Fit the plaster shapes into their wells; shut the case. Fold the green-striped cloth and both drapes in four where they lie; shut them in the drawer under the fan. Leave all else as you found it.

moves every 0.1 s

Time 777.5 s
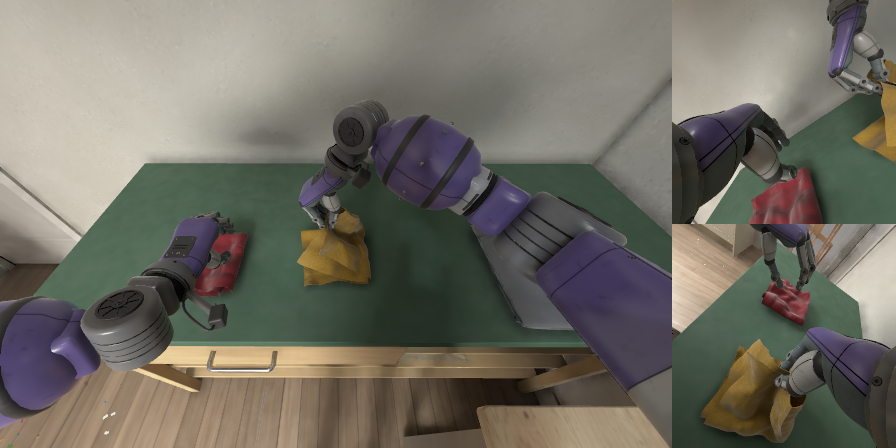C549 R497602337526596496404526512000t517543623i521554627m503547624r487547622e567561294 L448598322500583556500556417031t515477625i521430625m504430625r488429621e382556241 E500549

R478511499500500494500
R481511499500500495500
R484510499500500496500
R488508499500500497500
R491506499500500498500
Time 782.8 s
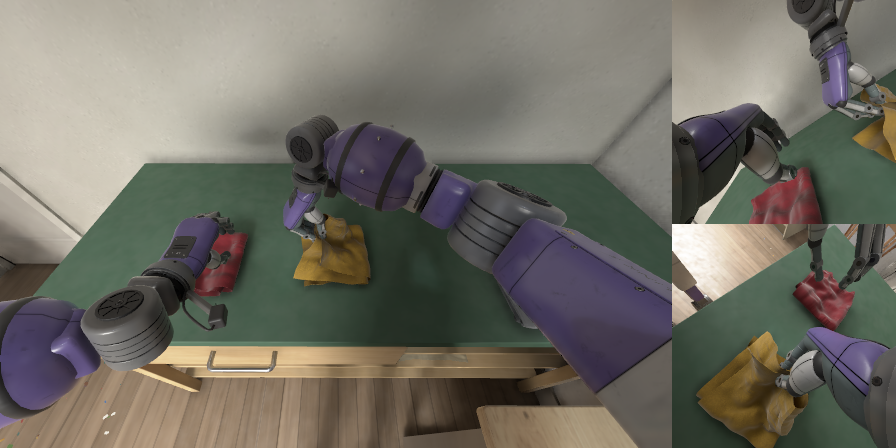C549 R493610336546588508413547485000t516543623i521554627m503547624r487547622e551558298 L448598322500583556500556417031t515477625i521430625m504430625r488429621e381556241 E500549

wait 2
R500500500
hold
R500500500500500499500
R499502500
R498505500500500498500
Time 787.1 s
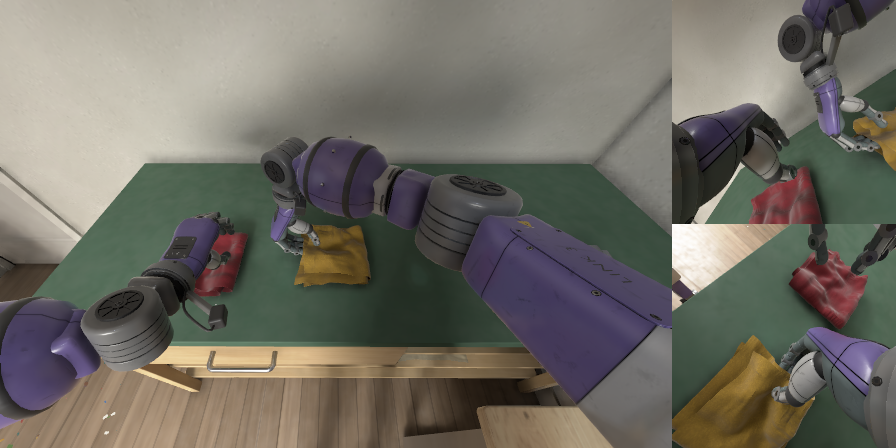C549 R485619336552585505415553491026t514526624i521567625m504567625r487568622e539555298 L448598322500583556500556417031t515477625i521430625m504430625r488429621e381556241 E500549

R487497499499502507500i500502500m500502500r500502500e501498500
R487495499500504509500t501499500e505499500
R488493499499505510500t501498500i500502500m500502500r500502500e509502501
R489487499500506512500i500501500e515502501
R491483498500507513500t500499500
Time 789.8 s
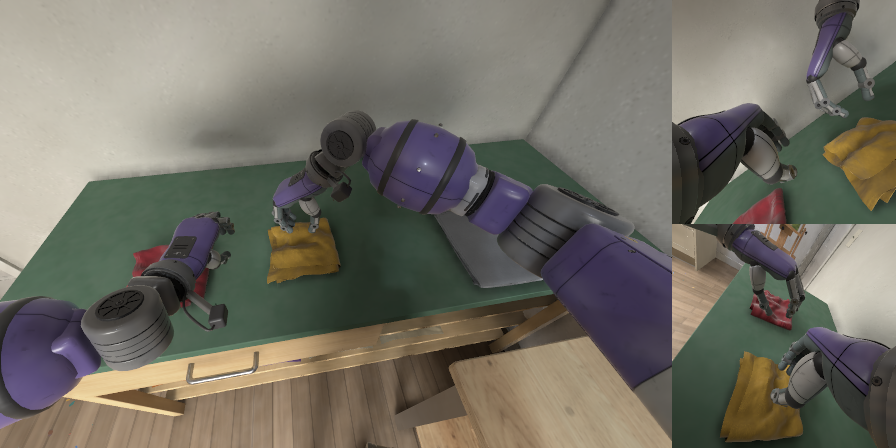C549 R483600334506600499401506515031t515524624i521570625m504570625r487571622e567558295 L448598322500583556500556417031t515477625i521430625m504430625r488429621e381556241 E500549

B484506437
B483507432
B482507429
B481508425
B480509421
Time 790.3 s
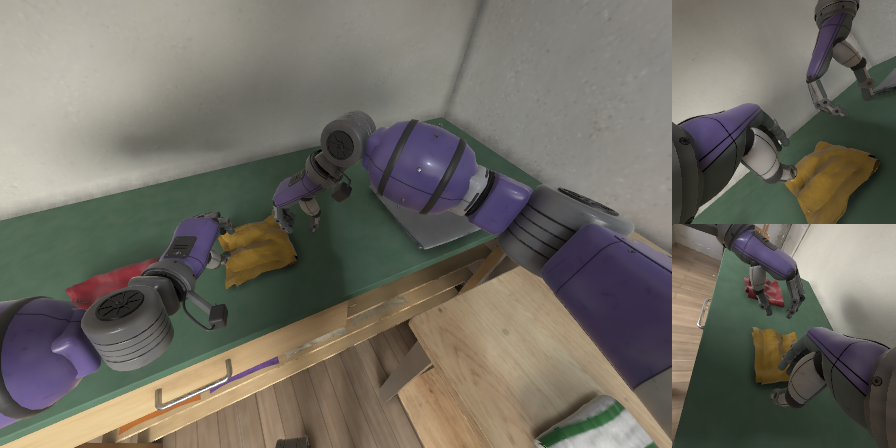C549 R483600334506600499401506515031t515524624i521570625m504570625r487571622e567558295 L448598322500583556500556417031t515477625i521430625m504430625r488429621e381556241 E500549

B480509419
B480509417
B479509413
B479509415
B478509413
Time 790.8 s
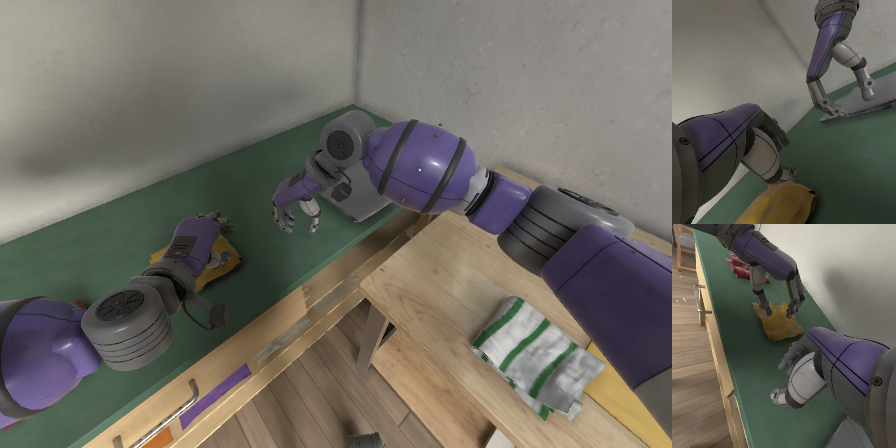C549 R483600334506600499401506515031t515524624i521570625m504570625r487571622e567558295 L448598322500583556500556417031t515477625i521430625m504430625r488429621e381556241 E500549

B478509414
B478509415
B479510416
B479510416
B480509419
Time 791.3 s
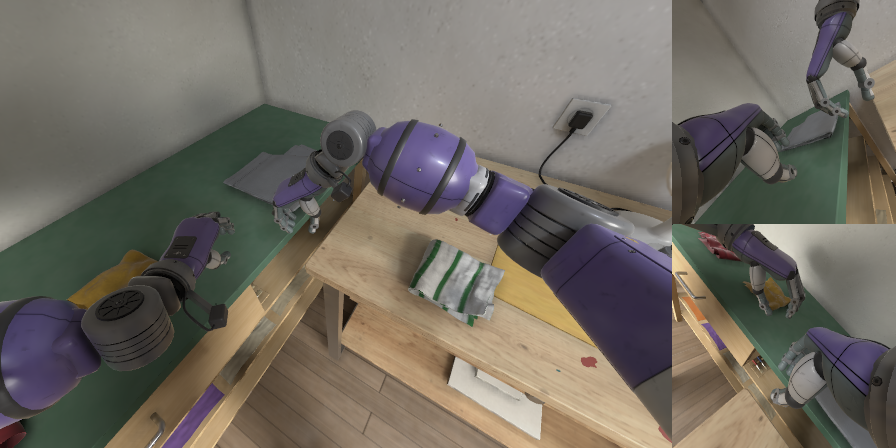C549 R483600334506600499401506515031t515524624i521570625m504570625r487571622e567558295 L448598322500583556500556417031t515477625i521430625m504430625r488429621e381556241 E500549

B481508424
B482507427
B483507431
B484507434
B485507439
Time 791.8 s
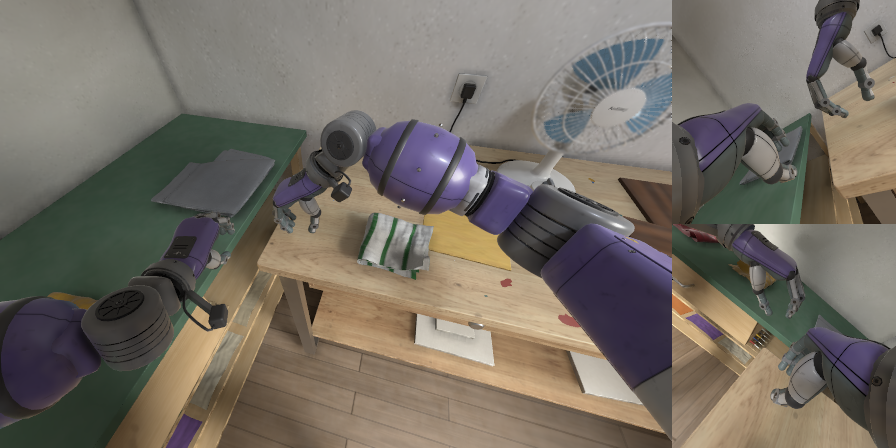C549 R483600334506600499401506515031t515524624i521570625m504570625r487571622e567558295 L448598322500583556500556417031t515477625i521430625m504430625r488429621e381556241 E500549

B486506446
B487505450
B489504456
B491503462
B492503469
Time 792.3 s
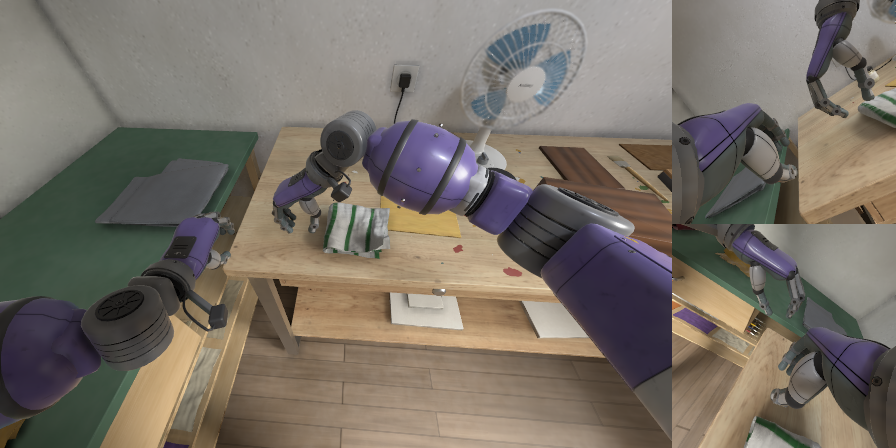C549 R483600334506600499401506515031t515524624i521570625m504570625r487571622e567558295 L448598322500583556500556417031t515477625i521430625m504430625r488429621e381556241 E500549

B494502477
B495502482
B497501490
hold
hold
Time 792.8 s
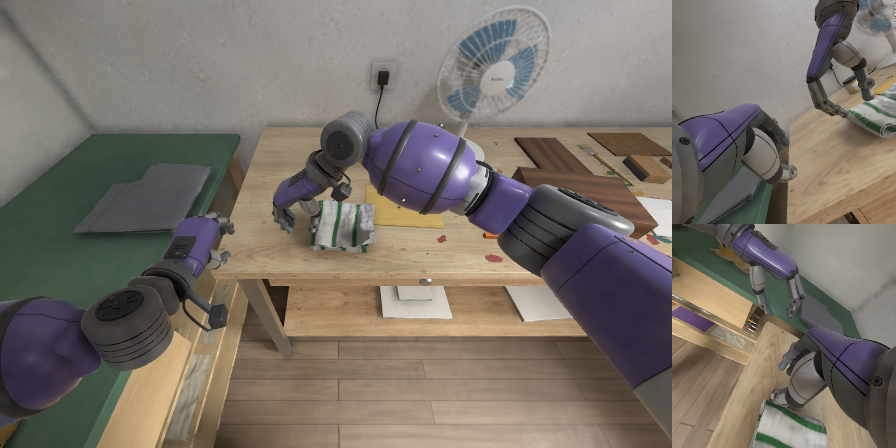C549 R483600334506600499401506515031t515524624i521570625m504570625r487571622e567558295 L448598322500583556500556417031t515477625i521430625m504430625r488429621e382556241 E500549

R507501493502500500500t500499500i500501500
R515502484504500500500t500498500i500502500m500502500r500502500
R524503476506500500500
R529503471508500501500t500497500i500502500m500502500r500502500
R532504467509499501500t500498500m500502500
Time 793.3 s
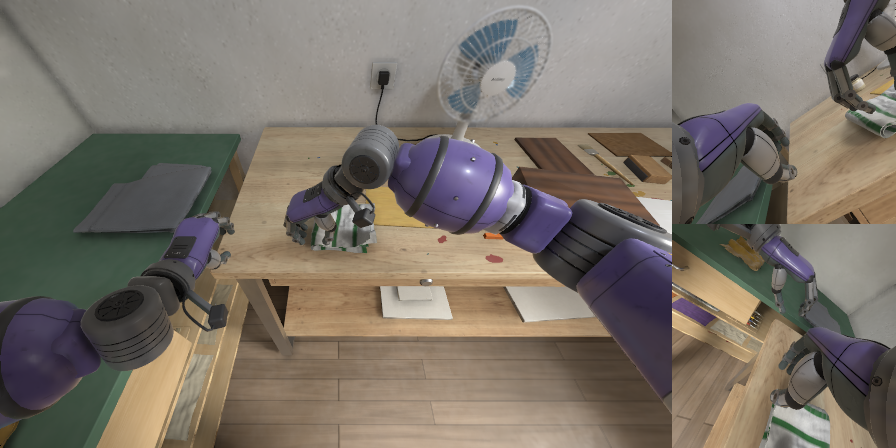C549 R492601325505600508401504516035t515522624i521572625m504572625r487573622e581561290 L448598322501583556500556417031t515477625i521430625m504430625r488429621e381556241 E500549

R532504467509499501500t500497500i500502500m500502500r500502500
R531505468508500500500i500502500
R531506469508500500500t500498500i500503500m500502500r500503500
R532508472509500500500t500498500
R533511474510501499500t500498500i500502500m500502500r500502500
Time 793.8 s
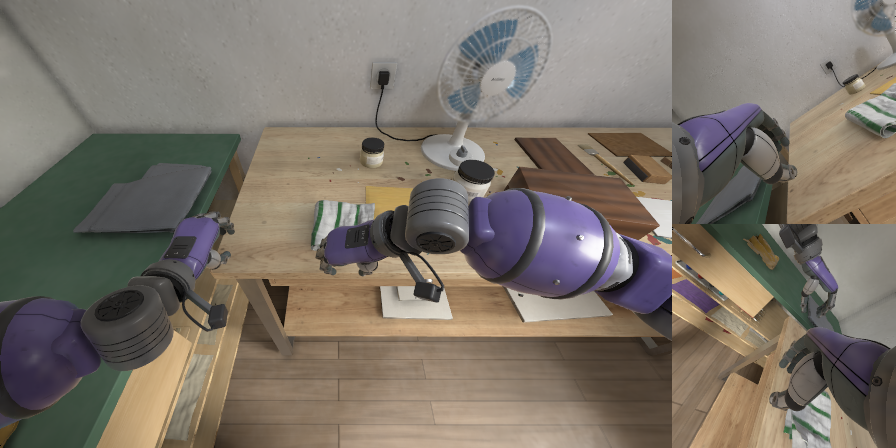C549 R509604309504597525401500516041t515519624i521575625m504575626r487576622e602563273 L448598322501583556500556417031t515477625i521430625m504430625r488429621e381556241 E500549

R534516477511503498500t500498500m500502500
R534519481511505497500t500498500i500502500m500502500r500502500
R534521483512506496500t500498500m500502500
R534522484513506496500t500498500i500502500m500502500r500502500
R535523485513506497500t500498500i500502500r500502500
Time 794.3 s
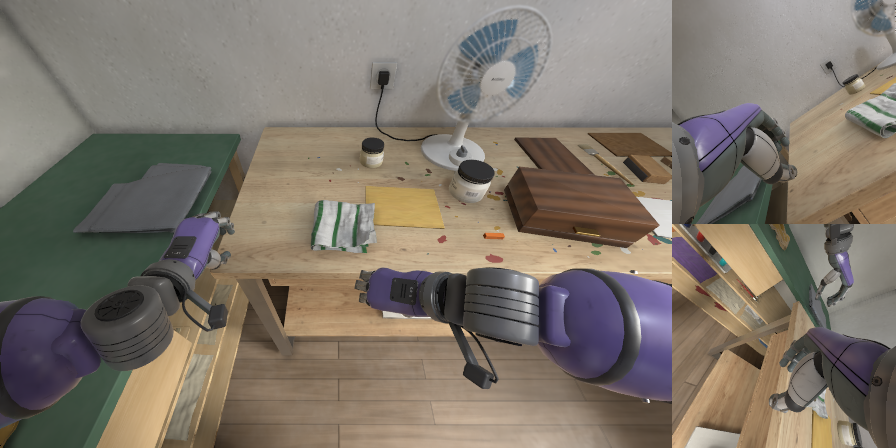C549 R527613299512589545403501524047t515516624i521577625m504578626r487578622e616562252 L448598322501583556500556417031t515477625i521430625m504430625r488429621e381556241 E500549

R536524485513506497500t500498500i500502500m500502500r500502500
R533523487513506496500t500498500i500502500r500502500
R532523489513505496500t500498500i500502500m500502500r500502500
R529523493514502496500
R527524496515498496500t500498500i500502500m500502500r500502500
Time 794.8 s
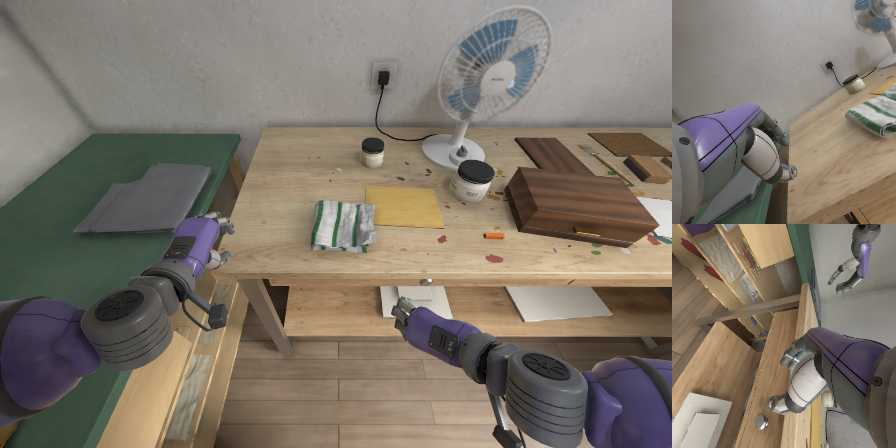C549 R545625293521575562406500533052t515514624i521580625m504580626r487581622e622558233 L448598322501583556500556417031t515477625i521430625m504430625r488429621e381556241 E500549

R523524501515495496500e501499488
R520525504515494496500t500498500i500502500m500502500r500502500e499504492
R518525506515494496500
R518525507515493496500t501498500m500502500r500502500
R518523509515493496500i500501500
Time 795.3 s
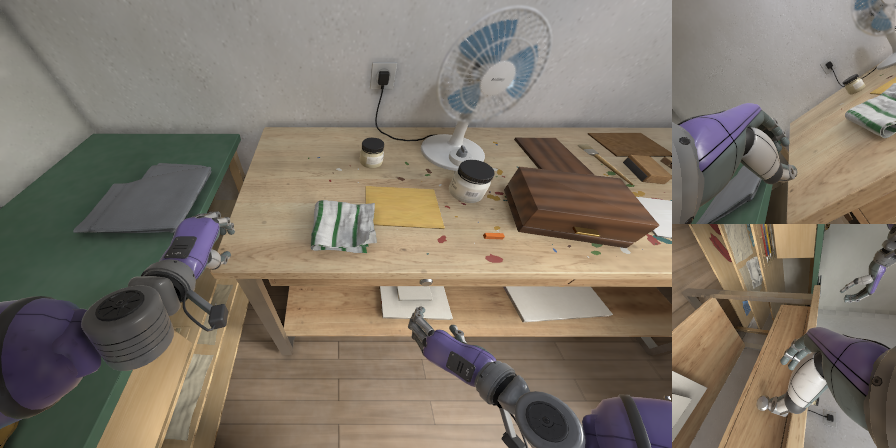C549 R556638296518554582403499523056t515511624i521582625m503583626r487583622e622561228 L448599322500583556500556417031t515477625i521430625m504430625r488429621e382556241 E500549

R516522511515493496500
R513520518514492497500
R510516525513491498500
R506512528511491499500
R503509528509492499500
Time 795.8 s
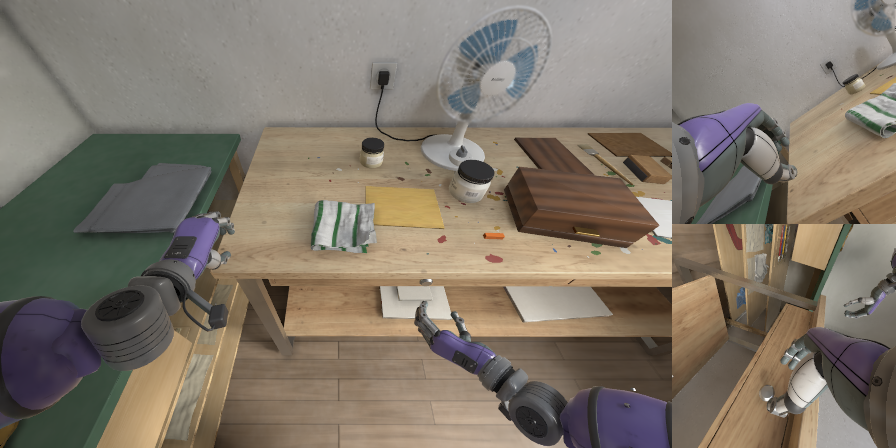C549 R562647306507532595400500508058t515510624i521583625m503583626r487584622e617570231 L448598322500583556500556417031t515477625i521430625m504430625r488429621e381556241 E500549

R501506524506493499500
R501504517504495500500
R501502509
hold
hold
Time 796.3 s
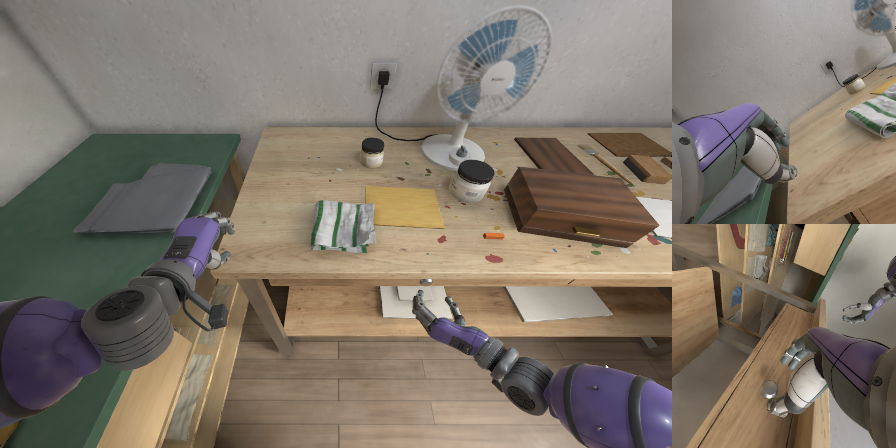C549 R562648314500525597400500500058t515510624i521583625m503583626r487584622e614573236 L448598322500583556500556417031t515477625i521430625m504430625r488429621e382556241 E500549

hold
hold
R500501504502500500500
R499502508503500500500m501499500r500499500
R499504513504500500500
R499504516504500499500t500501500i500499500
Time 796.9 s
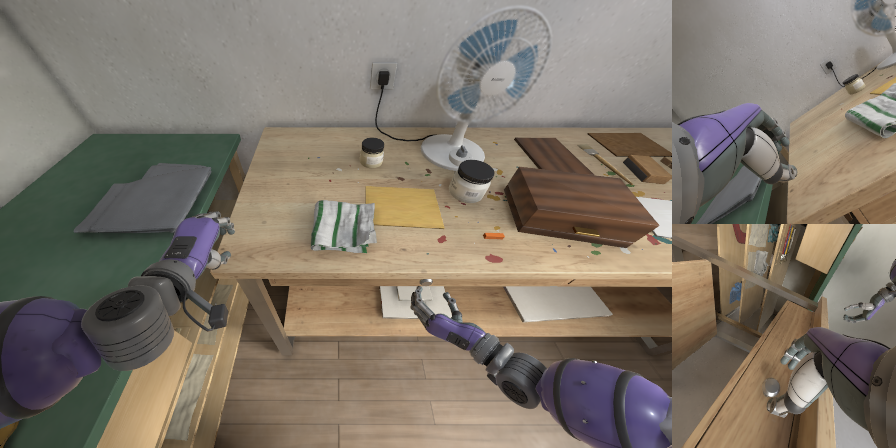C549 R562649318500521598400500500058t515510624i521583625m504583626r487583622e612575238 L448598322500583556500556417031t515477625i521430625m504430625r488429621e382556241 E500549

R499504518504500499500m500499500
R499503518504500500500t500502500i500498500m500498500r500498500
R499503516t500505500i500497500
R500501514t500502500i500498500
R500501511t500505500i500497500m500498500
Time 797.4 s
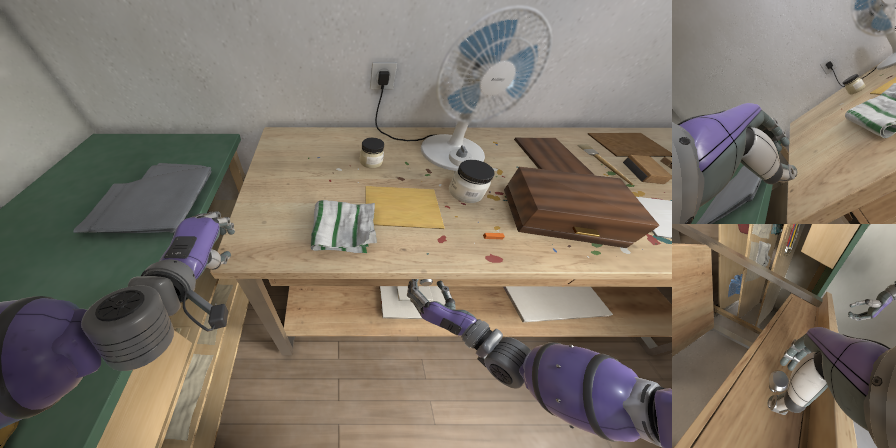C549 R562650327500516599400500500052t515514624i521580625m504581626r487581622e608579243 L448598322500583556500556417031t515477625i521430625m504430625r488429621e382556241 E500549

R500500507t500499500i499500500m500499500
R500501503i500501500
R500500501i500501500
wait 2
Rt500501500m500499500r500498500
R500500502t500505500i500497500m500498500
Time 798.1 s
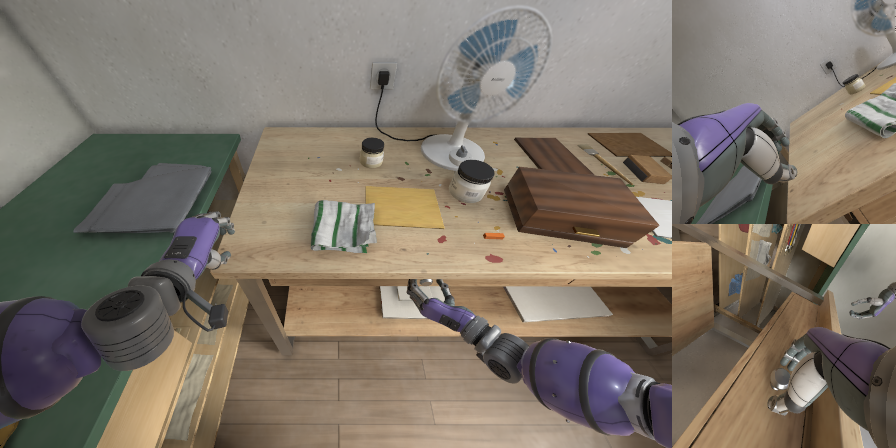C549 R562650328500517599400500500052t515513624i521580625m504580626r487581622e607579244 L448598322500583556500556417031t515477625i521430625m504430625r488429621e382556241 E500549

R500500504t500502500i500498500m500497500r500498500
R500500505t500505500i500497500r500498500
R500501504t500513498i500492499m500495499
R500501502t499500500i500499500m499500500
R500500501t500497500m500501500
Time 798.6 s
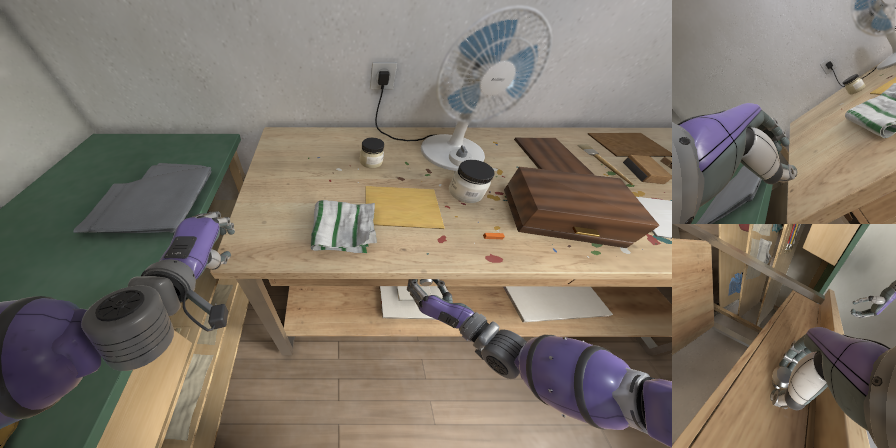C549 R562651330500517599400500500036t515523624i521574625m504575625r487578622e606580245 L448598322500583556500556417031t515477625i521430625m504430625r488429621e381556241 E500549

Rm500502500
hold
Rt500499500
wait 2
R501501499
hold
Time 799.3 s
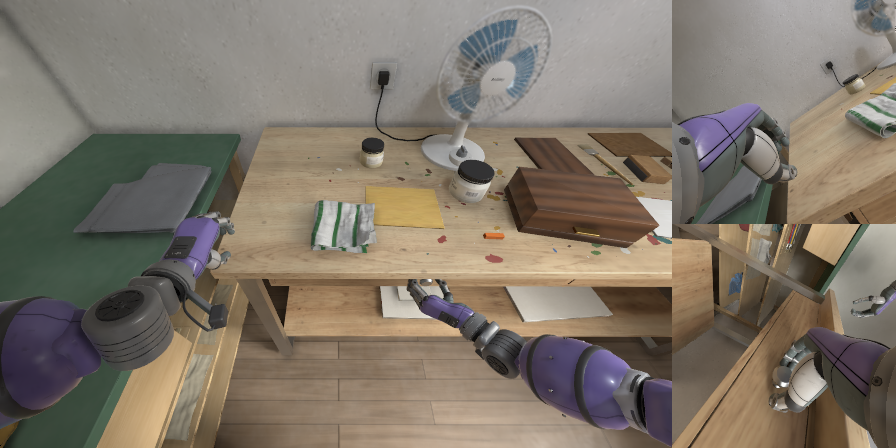C549 R562651330500517599400500500045t515517624i521577625m504577625r487578622e606580245 L448598322500583556500556417031t515477625i521430625m504430625r488429621e381556241 E500549

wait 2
Rt500505500i500495500m500495500r500494500
hold
Ri500495500m500495500r500494500
Rt500504500i500495500m500495500r500494500
Ri500495500m500495500r500494500
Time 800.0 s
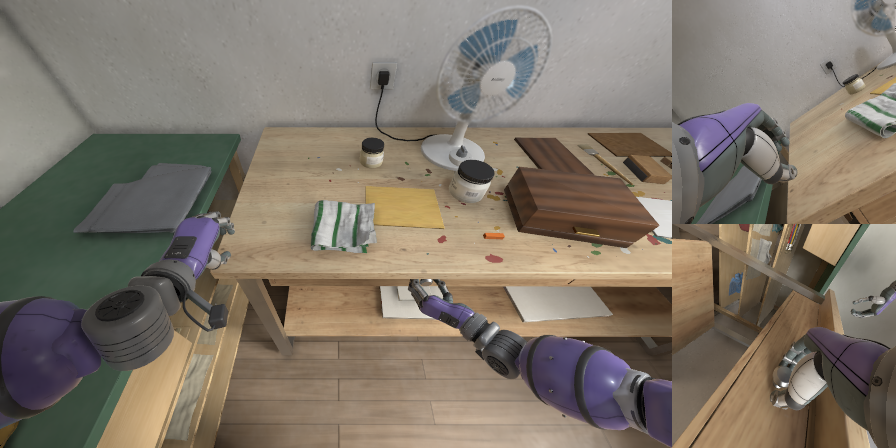C549 R562651330500517599400500500035t515522624i521571625m504571625r487571622e606580245 L448598322500583556500556417031t515477625i521430625m504430625r488429621e381556241 E500549

Rt500504500i500495500m500495500r500494500
Rt500504500i500501500m500495500r500494500
Rt500504500m500495500r500494500
Rt500499500m500495500r500494500
Rm500495500r500494500
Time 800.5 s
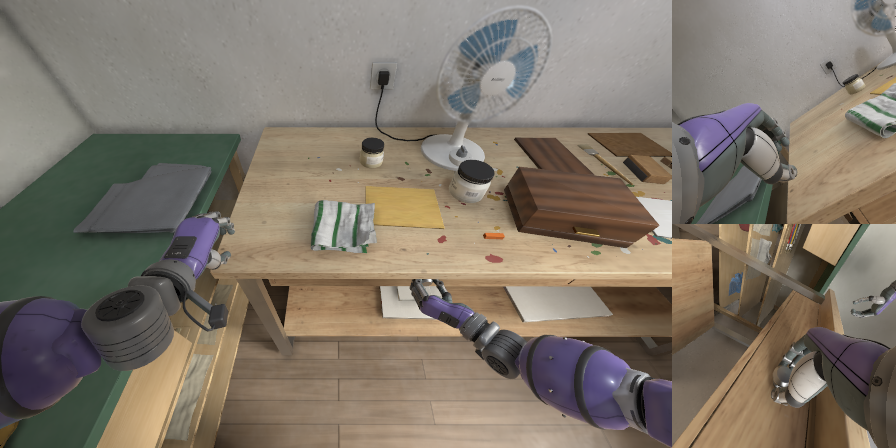C549 R562651330500517599400500500027t515526624i521571626m504564626r487562622e606580245 L448598322500583556500556417031t515477625i521430625m504430625r488429621e381556241 E500549

Rm500494500r500494500
Rm500494499r500494500
Rm500493499r500494499
Rm500493499r500495499
Rm500493499
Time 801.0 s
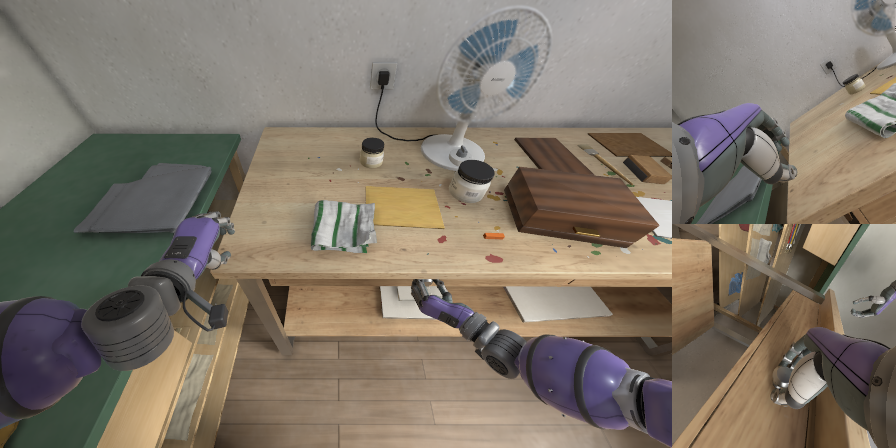C549 R562651330500517599400500500027t515524624i521571626m504560627r487553621e606580245 L448598322500583556500556417031t515477625i521430625m504430625r488429621e382556241 E500549

Rm500492499
Rt500507499i500496499m500495498r500506500
Rt501520495i500489498m501493496
R501500499t503530490i499483496m501490494
Rt503530488i499483495m501488493
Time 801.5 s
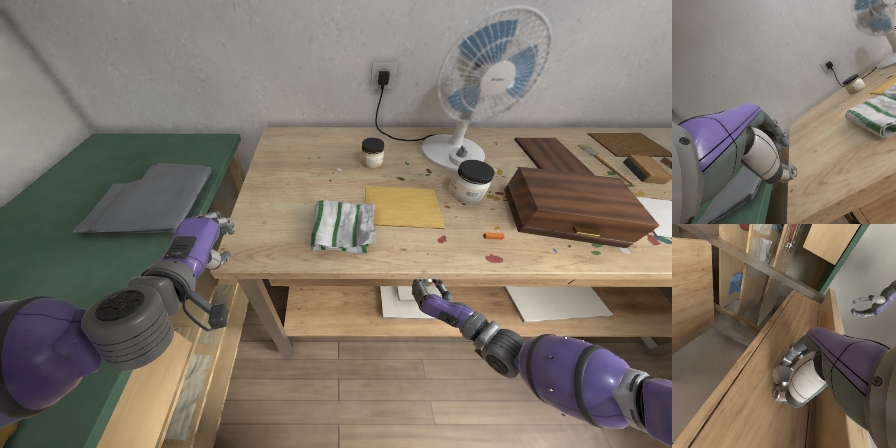C549 R562651330500516599400500500018t515530623i521568625m504556626r487557621e606580245 L448599322500583556500556417031t515477625i521430625m504430625r488429621e382556241 E500549

Rt504529489i499482494m501487494r500499500
Ri499481494m501490496r500498500
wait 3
R499501494m500493497
R499501492
R499501489
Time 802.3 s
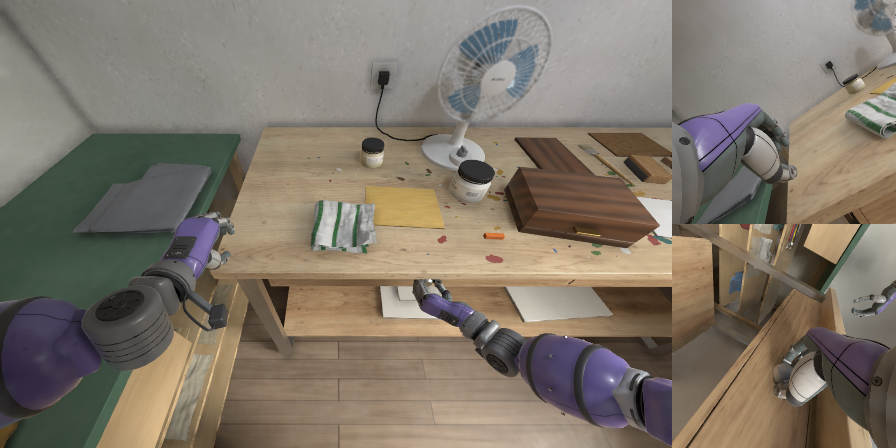C549 R562650331501516599400501501013t514532623i521567625m503552624r487555621e606580245 L448599322500583556500556417031t515477625i521430625m504430625r488429621e381556241 E500549

R499501487t505527489m501494498
R498501486
R498501484t504527488i500482494m502492495
R498501482
R498502481
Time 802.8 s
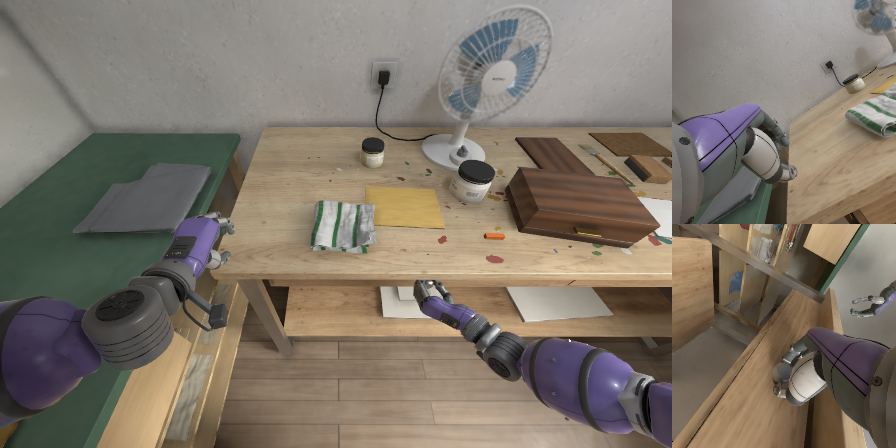C549 R562650328501516599400500501013t515532623i522567625m505553624r487555621e607579243 L448599322500583556500556417031t515477625i521430625m504430625r488429621e381556241 E500549

R498502483
R499502486
R499502489
R499502492499500500500i498484495m500493498
R499502493
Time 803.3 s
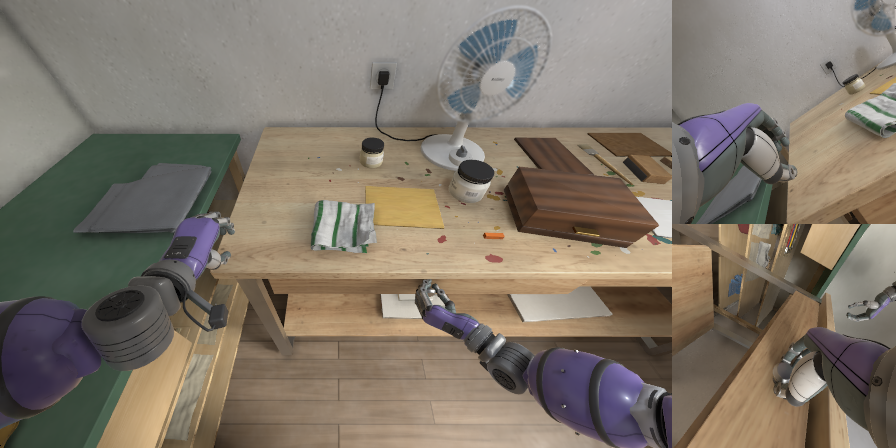C549 R562650324501516599400500501011t515533623i522566625m505552624r487555621e609579241 L448599322500583556500556417031t515477625i521430625m504430625r488429621e382556241 E500549

hold
hold
hold
R499502497
R499502494
R499502489
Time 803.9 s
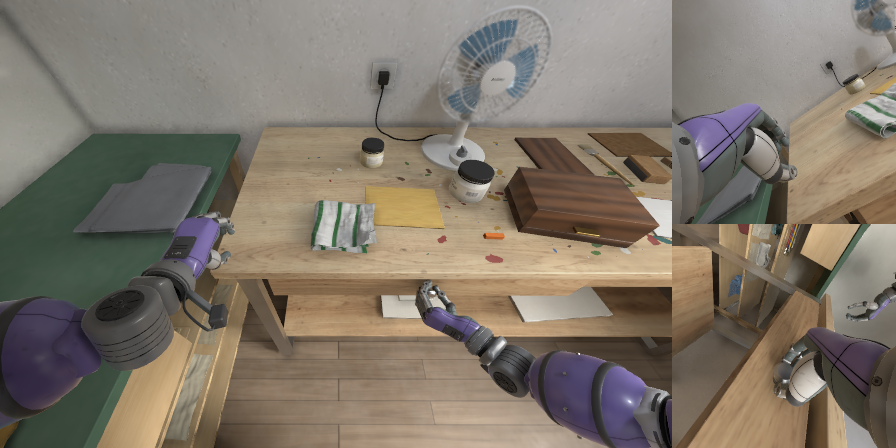C549 R562650322501516599400500501012t514533623i522566625m505552624r487555621e609578241 L448599322500583556500556417031t515477625i521430625m504430625r488429621e382556241 E500549

R499502484
R499502481
R499502478
R499501476
R499501473
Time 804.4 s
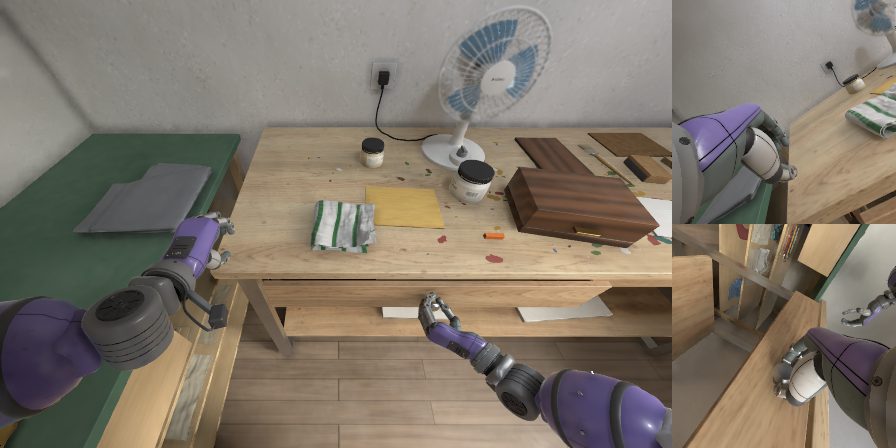C549 R562650313501516599400500501012t514533623i521566625m505552624r487555621e611577236 L448599322500583556500556417031t515477625i521430625m504430625r488429621e381556241 E500549

R499501473
R499501473
R499501473
R499501473
R499501473
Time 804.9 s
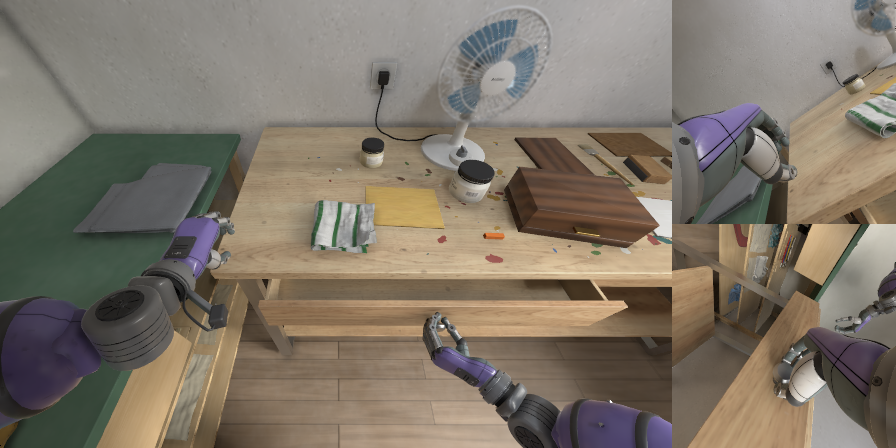C549 R562650301501516599400500501012t514533623i521566625m505552624r487555621e613575231 L448598322500583556500556417031t515477625i521430625m504430625r488429621e381556241 E500549

R499501472
R499501472
R499501473
R499501473
R500501474
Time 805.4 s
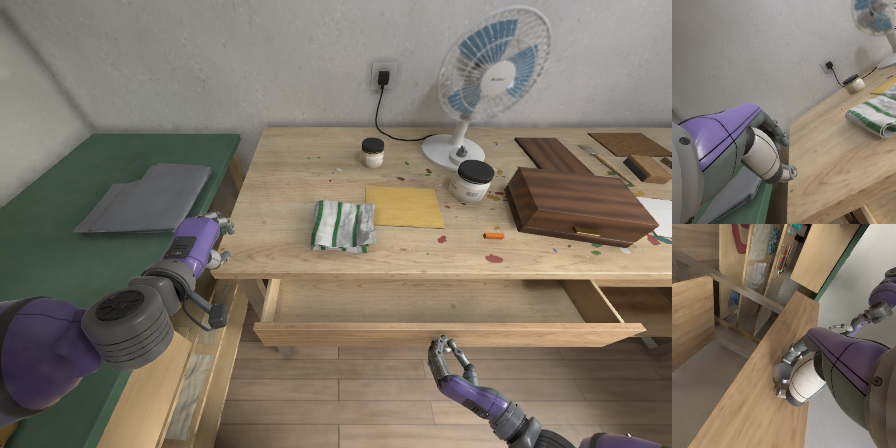C549 R562650288501516599400500501012t514533623i521566625m505552624r487555621e615573226 L448598322500583556500556417031t515477625i521430625m504430625r488429621e381556241 E500549

R500501475
R500501477
R500501480
R500500482
R500500484
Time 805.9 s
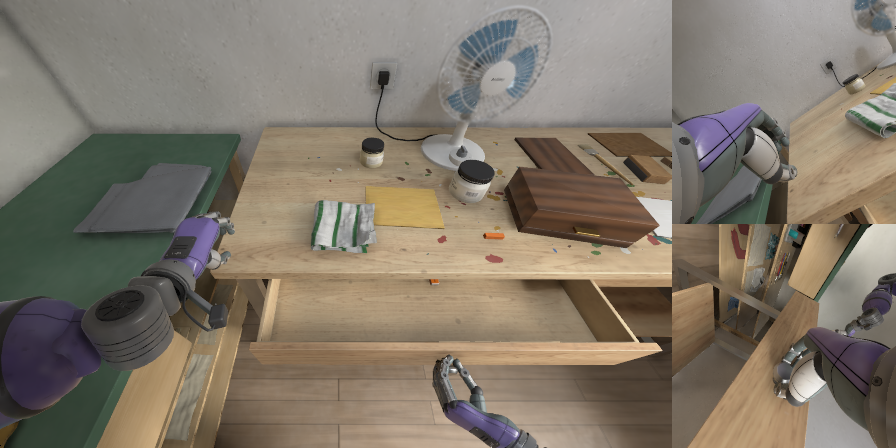C549 R562650279500516599400500500012t515533623i522566625m505552624r487555621e615572222 L448598322500583556500556417031t515477625i521430625m504430625r488429621e382556241 E500549

R500501486
R500501488
hold
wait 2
R500500497
R500500495
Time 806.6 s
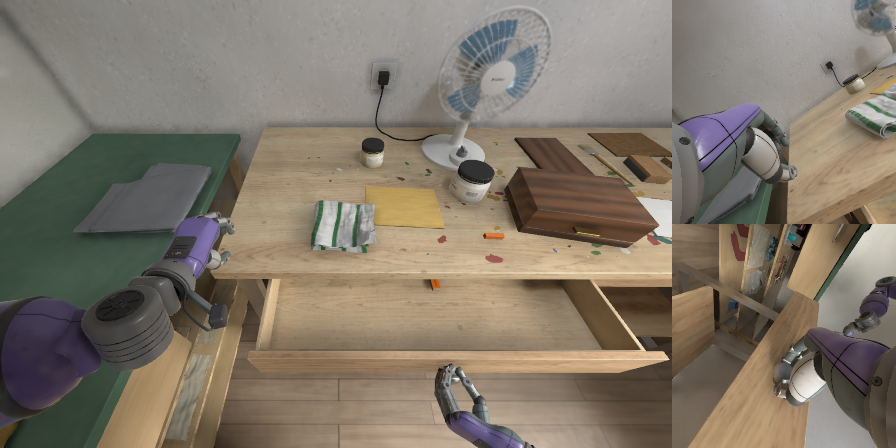C549 R562650275500516599400500500012t515533623i522566625m505552624r487555621e616572221 L448598322500583556500556417031t515477625i521430625m504430625r488429621e382556241 E500549

R500500493
R500500492
R500500491
R500500491
R500500491
